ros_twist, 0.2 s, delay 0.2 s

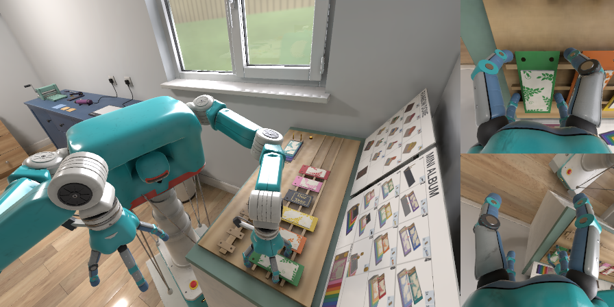R 456 -163 208, -1 -1 -100, 0 100 -1, 126, tips 0 -73 123, 72 0 123, 0 72 123, -72 0 123. L 563 116 22, -1 -1 -100, -90 43 0, 102, tips 0 59 124, 55 0 124, 0 -56 124, -55 0 123. Base. Camera 814 -109 611, -70 44 -56, 60 79 -13

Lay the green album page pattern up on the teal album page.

right_twist: {linear: {x: 0.000, y: 0.000, z: 0.000}, angular: {x: 0.00, y: 0.00, z: 0.00}}
right_gripper: {position: 0.126}
right_thumb: {thumb_x: 0.000, thumb_y: 0.000, thumb_z: 0.000}
right_index: {index_x: 0.000, index_y: 0.000, index_z: 0.000}
right_middle: {middle_x: 0.000, middle_y: 0.000, middle_z: 0.000}
right_ring: {ring_x: 0.000, ring_y: 0.000, ring_z: 0.000}
left_twist: {linear: {x: 0.000, y: 0.000, z: 0.000}, angular: {x: 0.00, y: 0.00, z: 0.00}}
left_gripper: {position: 0.098}
left_thumb: {thumb_x: 0.000, thumb_y: 0.000, thumb_z: 0.000}
left_index: {index_x: 0.028, index_y: 0.000, index_z: 0.000}
left_middle: {middle_x: 0.000, middle_y: -0.022, middle_z: 0.000}
left_ring: {ring_x: -0.027, ring_y: 0.000, ring_z: 0.000}
cmd_vel: {linear: {x: 0.000, y: 0.000}, angular: {z: 0.00}}
